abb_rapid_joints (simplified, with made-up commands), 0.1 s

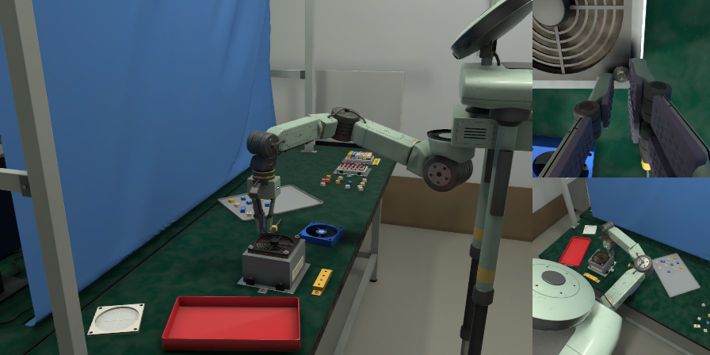R joints 24 105 -90 93 -75 89 -20, 718 212 125, 0 0 -100, 100 -2 0, 12. Torso joints 605. Base. Camera 257 1463 712, 32 -89 -31, -94 -33 -2
MoveAbsJ [24.4,105.2,-90.1,93.4,-74.8,89.1,-19.9], v10, fine, tool0;
g_MoveTo 12.4;
Set_torso [605.3];
Set_base [0.0,0.0,0.0];

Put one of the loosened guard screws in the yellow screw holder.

MoveAbsJ [24.4,105.0,-90.3,93.6,-75.0,88.9,-19.8], v30, fine, tool0;
Set_base [0.2,-0.1,0.0];
